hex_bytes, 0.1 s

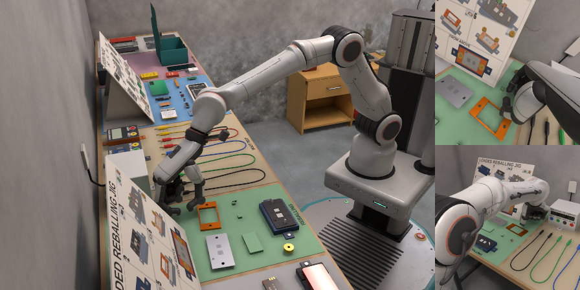R -117 702 795, 14 95 -26, -93 3 -38, 4, tips 24 48 155, 26 85 156, 9 62 106, -14 57 94, -30 55 85. Base. Camera 721, -2 53 85, 100 4 0

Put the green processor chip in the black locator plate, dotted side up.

84C8478337F880081BF6C800800800800800800800800800800800800800800800800800800
